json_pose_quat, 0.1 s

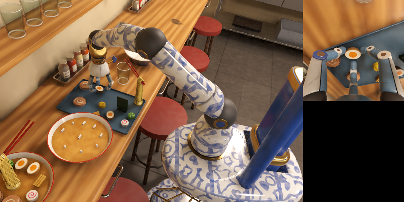R 536 -260 908, 0 -1 -100, -39 92 -1, 42, tips 0 -30 145, 24 14 145, -25 14 145. Base. Camera 324 642 1721, -3 -72 -69, -99 -7 11
{"arm": {"position": [0.536, -0.260, 0.908], "rotation": [0.002, -0.197, 0.980, -0.003], "gripper": 0.042, "thumb": [0.000, -0.030, 0.145], "index": [0.024, 0.014, 0.145], "middle": [-0.025, 0.014, 0.145]}, "base": [0.000, 0.000, 0.000]}

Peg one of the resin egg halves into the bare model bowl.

{"arm": {"position": [0.536, -0.261, 0.903], "rotation": [0.002, -0.197, 0.980, -0.004], "gripper": 0.046, "thumb": [0.000, -0.032, 0.147], "index": [0.027, 0.016, 0.147], "middle": [-0.027, 0.016, 0.147]}}
